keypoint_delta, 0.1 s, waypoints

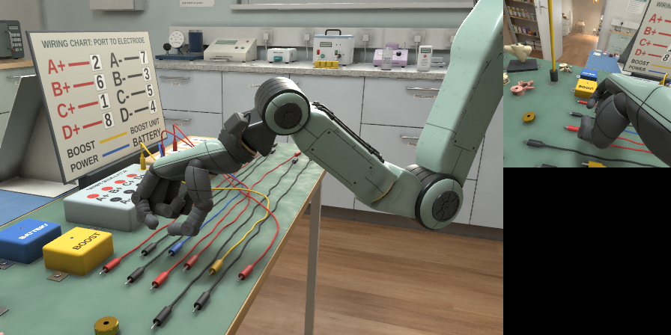R -132 296 594, -27 89 -36, -88 -7 47, 8, tips 22 37 129, 24 76 130, 8 52 90, -14 48 80. Base. Camera 1084, 0 30 95, 100 -1 0

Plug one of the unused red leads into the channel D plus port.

R502548480497500500505500496t500500499i500500500m500500500r500500500 B500500500
